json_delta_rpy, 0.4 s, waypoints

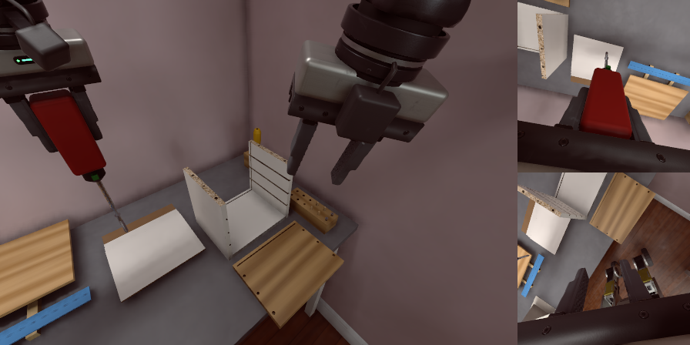R 321 -118 1198, 20 14 -97, -26 -95 -19, 45. L 440 193 1206, 14 9 -99, -51 86 0, 42. Base. Head -10 38. Camera 125 -15 1353, 78 -14 -61, -17 -99 0

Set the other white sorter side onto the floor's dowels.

{"right": {"position": {"x": 6.5, "y": 15.1, "z": -19.4}, "rotation": {"roll": 9.1, "pitch": 7.6, "yaw": -12.6}}, "left": {"position": {"x": -45.8, "y": -79.3, "z": 17.7}, "rotation": {"roll": -0.1, "pitch": 0.1, "yaw": 0.0}, "grip": 0.29}}
